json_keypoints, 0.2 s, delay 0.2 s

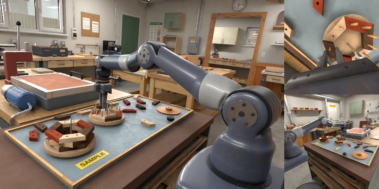R 740 -86 950, 1 0 -100, -95 31 -1, 27. Base. Camera -10 536 1286, 60 -75 -27, -77 -64 7
{"arm": {"points": [739.5, -85.4, 1070.1, 762.6, -93.0, 950.2, 718.1, -78.3, 949.9]}, "base": [0.0, 0.0, 0.000]}

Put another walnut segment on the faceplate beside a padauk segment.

{"arm": {"points": [739.3, -85.1, 1051.4, 749.9, -88.6, 931.5, 730.9, -82.3, 931.3]}}
